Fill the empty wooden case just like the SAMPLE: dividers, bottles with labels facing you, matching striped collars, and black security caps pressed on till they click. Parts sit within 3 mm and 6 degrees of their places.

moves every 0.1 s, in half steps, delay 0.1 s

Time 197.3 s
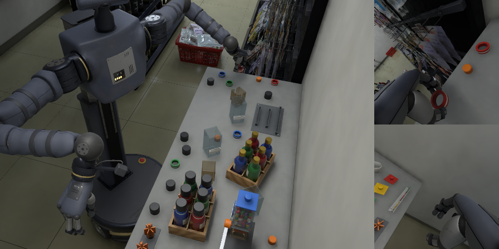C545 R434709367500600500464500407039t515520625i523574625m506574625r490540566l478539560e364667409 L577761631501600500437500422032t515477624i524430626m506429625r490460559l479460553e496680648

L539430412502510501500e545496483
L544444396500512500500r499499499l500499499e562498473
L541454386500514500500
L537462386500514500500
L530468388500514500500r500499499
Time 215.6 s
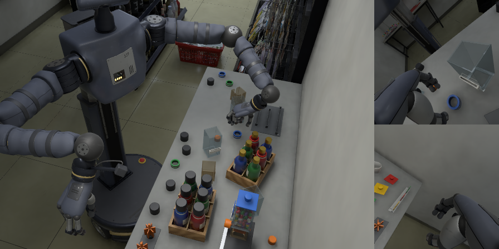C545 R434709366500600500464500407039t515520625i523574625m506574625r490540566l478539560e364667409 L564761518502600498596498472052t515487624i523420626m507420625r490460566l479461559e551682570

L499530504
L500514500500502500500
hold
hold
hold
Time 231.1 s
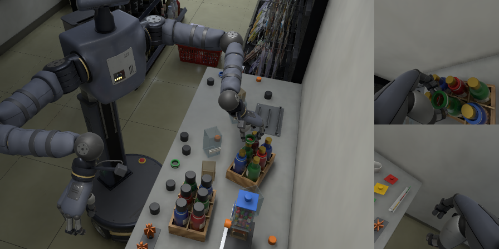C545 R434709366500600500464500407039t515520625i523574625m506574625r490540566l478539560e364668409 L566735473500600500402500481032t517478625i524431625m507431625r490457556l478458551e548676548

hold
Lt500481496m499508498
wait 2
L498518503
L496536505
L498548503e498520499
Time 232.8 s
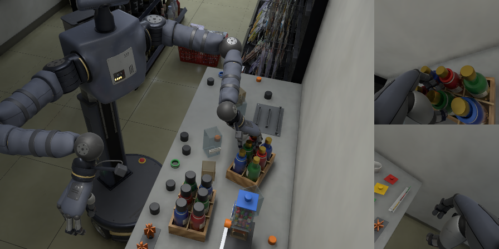C545 R434709366500600500464500407039t515520625i523574625m506574625r490540566l478539560e364667409 L566749474500600500402500481040t515482625i524427625m506426626r490457556l478458551e548681547

Lt500502500r500502506l501502506
L500496500r500501503l500501503
L500482500
L497464500t500501500m500499500r500500502l500500502
L486444502500512500500
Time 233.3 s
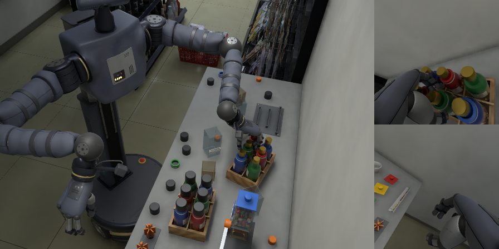C545 R434709366500600500464500407039t515520625i523574625m506574625r490540566l478539560e364667409 L566747474500600500402500481050t515486625i524420625m506421626r490459562l478461556e548681548

L472432502500526500500r500500502
L447442501500548500500r500500502l501500502e510464537
Re500496500 L423462501502568501500e509470546
L410484501502578501500r500500502e509486549
Re500506500 L406500503499582502500r500501501e506496546
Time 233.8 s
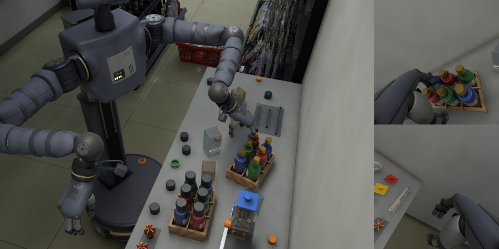C545 R434709366500600500464500407039t515520625i523574625m506574625r490540566l478539560e364667409 L554733474500600500401500516051t515487625i524420625m506420626r490459565l479461559e550672556

L404508502499584502500e506500546
L404514502502586501500e502508534
L404520499502586501500e503508527
L404528499499584502500e501510518
L404536499499584502500e502510507
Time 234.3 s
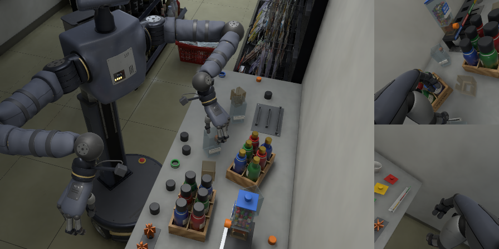C545 R434709367500600500464500407039t515520625i523574625m506574625r490540566l478539560e364668409 L528735474501600501444500583051t515487625i524420625m506420626r490460566l479461560e551673566

L404546502500584503500e500510493
L406558500500584503500e499512477
L411570499499580502500
L424578499499568502500
L440582501500554500500
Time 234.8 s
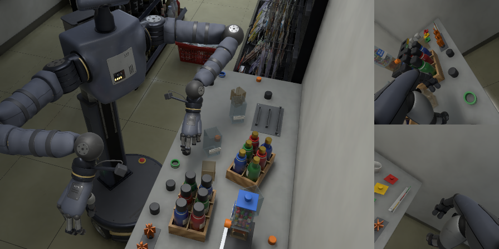C545 R434709367500600500464500407039t515520625i523574625m506574625r490540566l478539560e364668409 L502749475501600500520500598051t515487625i524420625m506420626r490460566l479461560e551676561

L462576502500536500500
L480564500500520503500
L490544500
L497526500500502500500
L500512500
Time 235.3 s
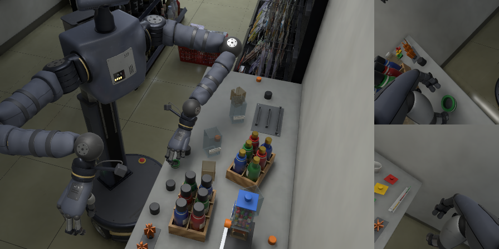C545 R434709366500600500464500407039t515520625i523574625m506574625r490540566l478539560e364667409 L492767475500600500548500587051t515487625i524420625m506420626r490460566l479461560e548684552

L500504500
hold
hold
L502512501
L502526501e496512495
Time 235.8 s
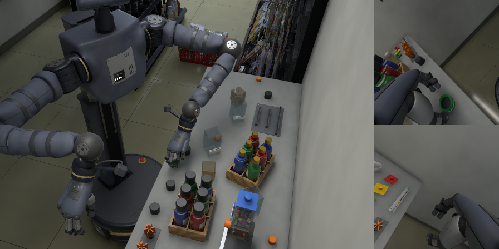C545 R434709366500600500464500407039t515520625i523574625m506574625r490540566l478539560e364667409 L492769474500600500549500587051t515487625i524420625m506420626r490460566l479461560e548685552

L500534503
L502534501t500495500i499504500m500505500
L500526500i499505500m500506500
L500514500t500495500i500505500m500506500
L500506500t500495500i500505500m500506500
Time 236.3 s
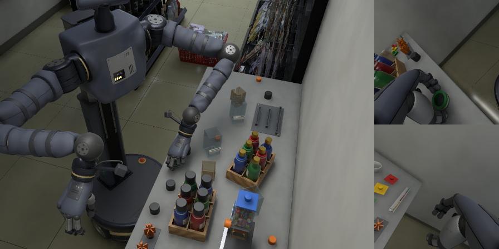C545 R434709366500600500464500407039t515520625i523574625m506574625r490540566l478539560e364667409 L492777475500600500549500587043t515483625i523424625m506425626r490460566l479461560e547690551

Li500505500m500506500
L500500500t500495500i500505500m500506500
Lt499500500i500505500m500501500
Li500505500m500500499
Lt500492498i500502499m500505498
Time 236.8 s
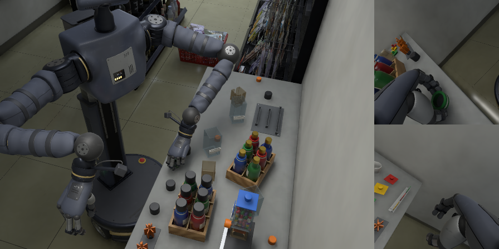C545 R434709366500600500464500407039t515520625i523574625m506574625r490540566l478539560e364667409 L492777475500600500549500587036t515481625i524431626m506430626r490460566l479461560e547691551

Lt502484497i499504499m500508498r500500497l500500497
Lt502484497l501500497
L500496500i499505499r500500497
L502482501i499506498r500500497l501499498
L504462498m500508497l500500498
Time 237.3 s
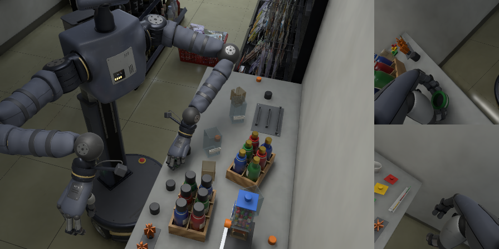C545 R434709366500600500464500407039t515520625i523574625m506574625r490540566l478539560e364667409 L492777475500600500549500587033t516479624i524431626m506430626r490460563l479461557e547691551

L514432495500496500500r500500497l500500498
L529406491500492500500m500508497r500499497l500500498
L547398487500488500500t501485497l500499498e512416521
L562402483500484500500i500506499r500499497l500499498e505418524
L577412479500480500500t501483496i499507499m499509497l500499498
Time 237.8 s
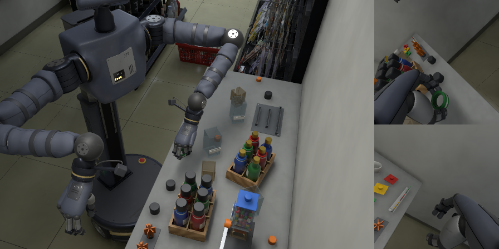C545 R434709366500600500464500407039t515520625i523574625m506574625r490540566l478539560e364667409 L501755472501600500542500591033t516479625i523431625m507431625r490459559l478460553e550676555

L588422475500478500500r500499498l500499498
L597436472502476501500
L604446470500474500500i499508498r500498499
L608460468500472500500t501483496e498482503
L614470467500470500500t500482496m500510497
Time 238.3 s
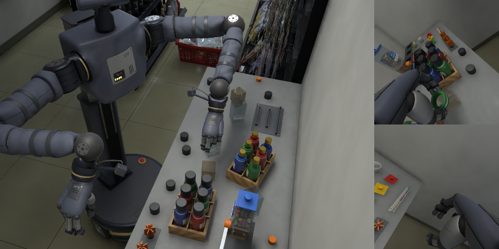C545 R434709367500600500464500407039t515520625i523574625m506574625r490540566l478539560e364667409 L526736465500600500520500598033t516478624i523431625m506431625r490458556l478458551e550664562

L616482466501470498500
L615490468501470498500
L608498468498472499500e498510469
L600502472498474499500e496508468
L582508476500478497500
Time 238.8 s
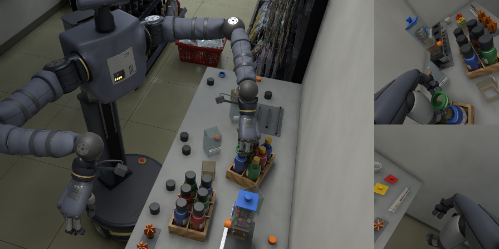C545 R434709366500600500464500407039t515520625i523574625m506574625r490540566l478539560e364667409 L558732456500600500493500600032t515478624i523431625m506431626r490457556l478458551e549665558

L563512482500484497500
L539512487500490500500
L522512494500494500500
hold
L502502501
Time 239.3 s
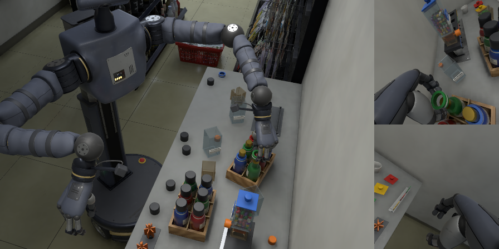C545 R434709366500600500464500407039t515520625i523574625m506574625r490540566l478539560e364667409 L570735452500600500481500598032t515478624i523431625m506431626r490457556l478458551e549669551

hold
hold
L500520503
L500538503
L500550503
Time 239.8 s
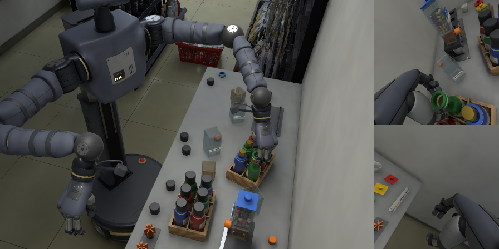C545 R434709366500600500464500407039t515520625i523574625m506574625r490540566l478539560e364667409 L570738452500600500481500598032t515478624i523431625m506431626r490457556l478458551e549670551

L499552502
L499542502e499516494
L500524500t501487497i500506498m500508497
L500510500t500495499i500502499m500503499
Lt500501500i500499500m500499500
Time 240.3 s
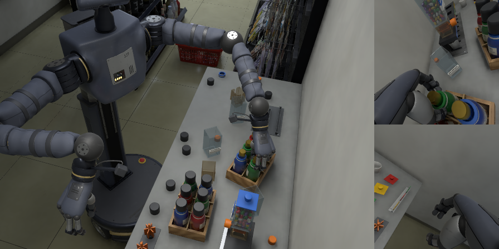C545 R434709366500600500464500407039t515520625i523574625m506574625r490540566l478539560e364667409 L570749452500600500481500598033t515479624i524431625m506431625r490457556l478458551e548675549

L500502500t500502500i499498500m500498500
Lt500503500i500497500m500497500
Lt500504500i500496500m500496500
Lt500506500i500492501m500492500r500502504l501502504
Lt500504500r500501504l500501503
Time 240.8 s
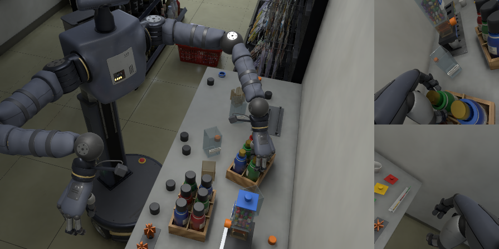C545 R434709366500600500464500407039t515520625i523574625m506574625r490540566l478539560e364667409 L570749452500600500481500598042t515483624i524426625m506426626r490457556l478458551e548676549

Lt500502500i500496500r500502507l501502506
L499496502
L499482502r500500503l501501504
L500462503500498500500t500501500i500499500m500499500r500500502l500500502
L502440514498492499500r500500502
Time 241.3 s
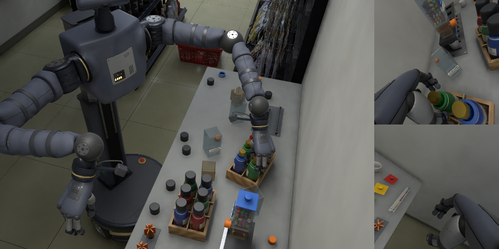C545 R434709366500600500464500407039t515520625i523574625m506574625r490540566l478539560e364667409 L570747453500600500481500598051t515486624i523421625m506420626r490459564l479461558e548675550

L502426534500482500500l500500501e505440541
L505428568500466500500e503422567
L508440598500452500500r500500501e501428587
L508458615500442500500
L506476621500438503500
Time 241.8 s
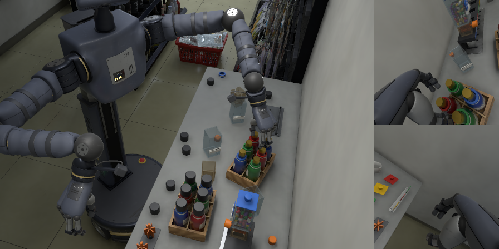C545 R434709366500600500464500407039t515520625i523574625m506574625r490540566l478539560e364667409 L572729470501600500453501588052t515487624i523420625m506420626r490460566l479461559e549659565

L505490622500436503500e492502598
L506498624502434501500e490520595
L503502624503434500500e486520587
L501504624503434500500e482516579
L500504626502434501500e478518573
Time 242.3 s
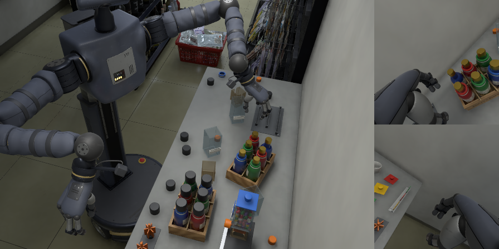C545 R434709366500600500464500407039t515520625i523574625m506574625r490540566l478539560e364667409 L573727503501600499411501545052t515487624i523420625m506420626r490460566l479461559e547658591

L497508626502434501500
L495510625502434501500
L495510625502434501500
L495512625502434501500
L491514625503434502500
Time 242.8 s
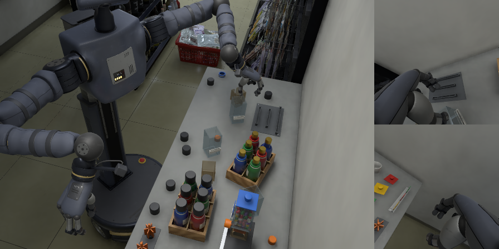C545 R434709366500600500464500407039t515520625i523574625m506574625r490540566l478539560e364667409 L572729537501600498401501484052t515487624i523420625m506420626r490460566l479461559e539665612

L490516619503438502500
L489516611503442502500
L489514593503450502500
L491514580502458501500
L490516585502456501500
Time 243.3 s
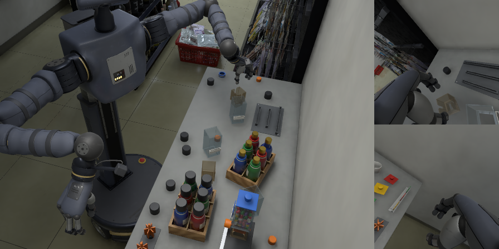C545 R434709367500600500464500407039t515520625i523574625m506574625r490540566l478539560e364667409 L569732566501600499423500436052t515487624i523420625m506420626r490460566l479461559e529674627

L488520595502450501500
L484524607502444501500
L481526615502440501500
L480528609502442501500e450510535
L481528600500448500500e454498529
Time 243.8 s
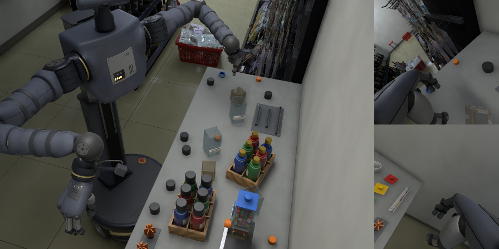C545 R434709367500600500464500407039t515520625i523574625m506574625r490540566l478539560e364667409 L565739595500600499465500406052t515487624i523420625m506420626r490460566l479461559e515681638

L480530595502450501500e459492525
L480534592502450501500e462496522
L478544598500448500500e468490516
L476554604500446500500
L478560595500450500500
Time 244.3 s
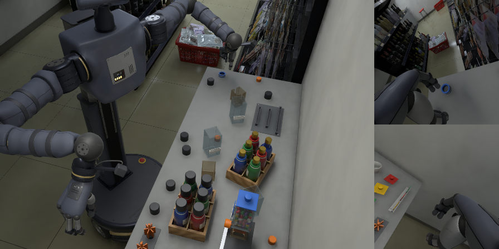C545 R434709366500600500464500407039t515520625i523574625m506574625r490540566l478539560e364667409 L559749622500600500514500401052t515487624i523420625m506420626r490460566l479461559e504679645

L479566579500458500500
L484564555503470500500
L492556534503482500500
L497542515500492500500
L499526504e508506496
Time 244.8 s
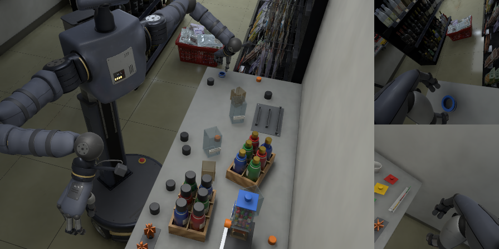C545 R434709367500600500464500407039t515520625i523574625m506574625r490540566l478539560e364667409 L555766638500600500543500410052t515487624i523420625m506420626r490460566l479461559e503679645

L500512500
L500502500500500500500
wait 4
L498500499
hold
hold
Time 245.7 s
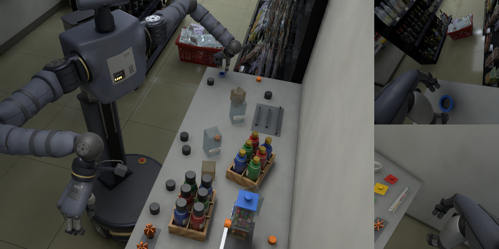C545 R434709367500600500464500407039t515520625i523574625m506574625r490540566l478539560e364667409 L555768639500600500543500410052t515487624i523420625m506420626r490460566l479461559e504680645

hold
L500514497
L500528497
L501536498
L501536498t500496500i500504500m500505500
L498526499t500495500i500505500
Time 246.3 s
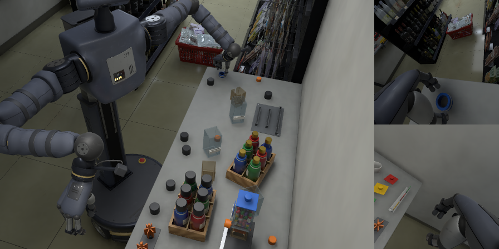C545 R434709367500600500464500407039t515520625i523574625m506574625r490540566l478539560e364667409 L555773638500600500543500410052t515487624i523420625m506420626r490460566l479461559e507680643

L498516499t500495500i500505500m500506500e516490492
Lt500495500i500505500m500506500
Lt500496500i500505500m500506500
Lt500496500i500505500m500506500
Lt500496500i500505500m500506500
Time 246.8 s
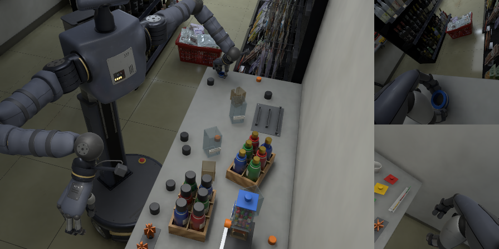C545 R434709366500600500464500407039t515520625i523574625m506574625r490540566l478539560e364667409 L555778638500600500543500410037t515480625i523428626m506429626r490460566l479461559e511678641

Lt500499500i500501500m500501500
Lt500492498i500503499m500503498r500500499l500500499
Lt501485497i499505498m500506497r500500497l501500497
Lt501481496i499508498m500508497
L500498500t501483496m500508497r500500497l501499497
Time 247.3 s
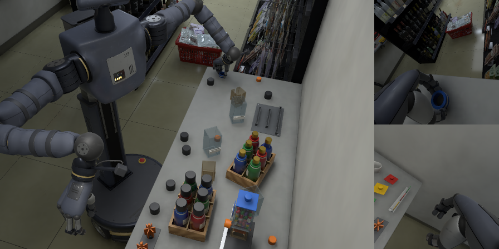C545 R434709366500600500464500407039t515520625i523574625m506574625r490540566l478539560e364667409 L555778638500600500543500410033t515479624i524430625m506431625r490460564l479461558e511678641

L500480500t501483496i499509498m500509497r500500497l501500497
L501458498l500500498
L502428494500502500500r499500497l500500498
L507404480500506500500
L519400454500516500500r500499497l500499498
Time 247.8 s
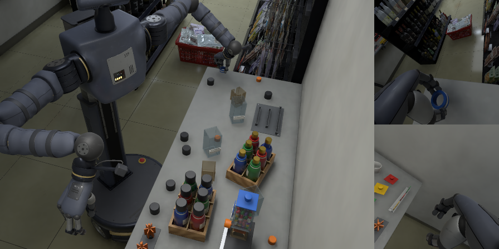C545 R434709367500600500464500407039t515520625i523574625m506574625r490540566l478539560e364667409 L555765637500600500542500409032t515478624i524430625m506431625r490460560l479461554e506678644

L530408425500526500500e508502496
L538424404502532501500e535504483
L544438393502536501500r500499498l500499499
L543450387500538500500
L539458385500538500500
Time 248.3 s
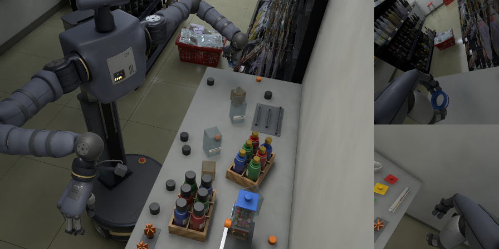C545 R434709367500600500464500407039t515520625i523574625m506574625r490540566l478539560e364667409 L564744613500600500516500401032t515478624i524430625m506431625r490458557l479459552e510677642

L535468392500536500500t502483496r499499499l500499499
L529478402500532500500
L525484419500528500500
L520488428499524502500
L523488418497528500500
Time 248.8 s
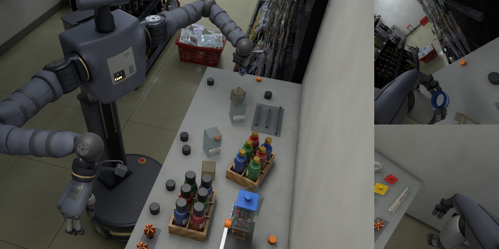C545 R434709366500600500464500407039t515520625i523574625m506574625r490540566l478539560e364667409 L573737587500600501485501401032t516478624i524430625m506431625r490458556l478458551e526675629

L526488397498534499500
Re500502500 L529492382500538500500e555486424
L529496375500542500500e554484416
L526498373498542499500e547488415
L520500374498542499500e542490409
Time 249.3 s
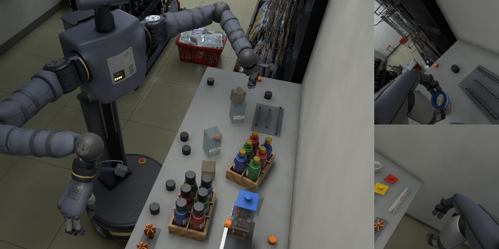C545 R434709366500600500464500407039t515520625i523574625m506574625r490540566l478539560e364668409 L580734556500600500452500412032t516478624i524430625m506431625r490458556l478458551e540673611

L519498375500542500500
L518498374500542500500
L516500373498540499500
L514500372498540499500
L512500372498542499500e510492408
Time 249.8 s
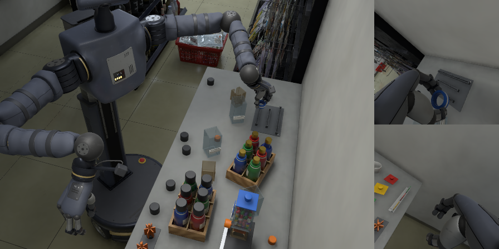C545 R434709366500600500464500407039t515520625i523574625m506574625r490540566l478539560e364667409 L585734521500600501422500438032t516478624i524430625m506431625r490458556l478458551e550671585

L509500373498542499500
L505498378498540499500
L504498386498536499500
L502500405498530499500
L502502427498524499500
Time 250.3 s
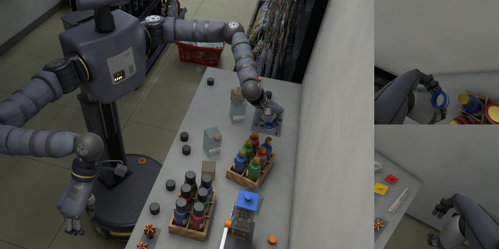C545 R434709366500600500464500407039t515520625i523574625m506574625r490540566l478539560e364668409 L587734487500600500404500470032t516478624i524430625m506431625r490458556l478458551e550671560

L503504452498516499500
L502504474498510499500
L501504488
hold
hold
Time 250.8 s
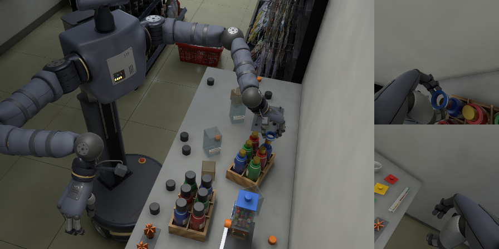C545 R434709366500600500464500407039t515520625i523574625m506574625r490540566l478539560e364668409 L587735477501600500402501481032t516478624i524430625m506431625r490458556l478458551e549672552

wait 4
L499500502
hold
hold
Lt500483496r500499500
L502502501e500494497
L499516502502500501500
L496534502500500503500
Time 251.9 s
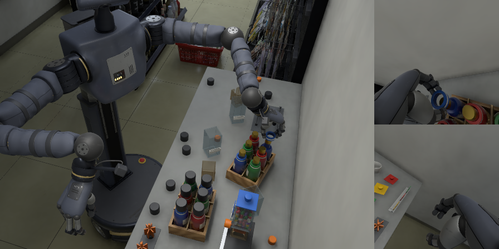C545 R434709366500600500464500407039t515520625i523574625m506574625r490540566l478539560e364668409 L587736478501600500402501481032t515478624i524430625m506431625r490457556l478458551e549672552

L498548503
L500550503
L500538500
L500524500t501487497i499507498m500507498
L500512500t500496499i500502499m500502499
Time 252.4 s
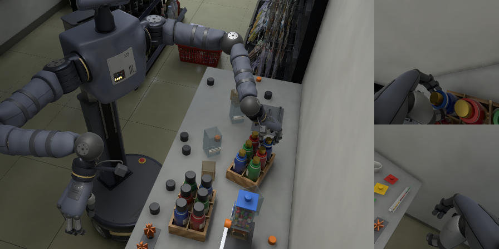C545 R434709366500600500464500407039t515520625i523574625m506574625r490540566l478539560e364668409 L587747478499600500402499481032t515478624i524430625m506431625r490457556l478458551e549678551

L500506500t500501500i500499500m500499500
Lt500502500i500497500m500498500
Lt500503500i500496500m500497500
Lt500504500i500496500m500496500
Lt500505500i500494500m500492500r500502503l500502504
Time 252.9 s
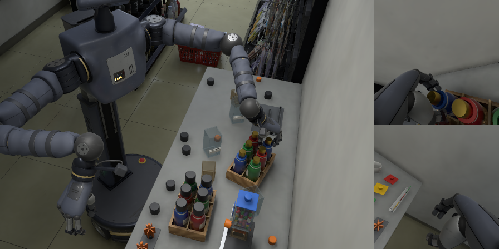C545 R434709366500600500464500407039t515520625i523574625m506574625r490540566l478539560e364668409 L587749478499600500402499481038t515481624i524427625m506429625r490457556l478458551e548679550

Ll500501503
Li500496500r500502507l501502506
L499496502r500500504l501500503
L499480502r500500503l500500503
L501462506t501501500i500499500m500499500r500500502l500500502e503474510
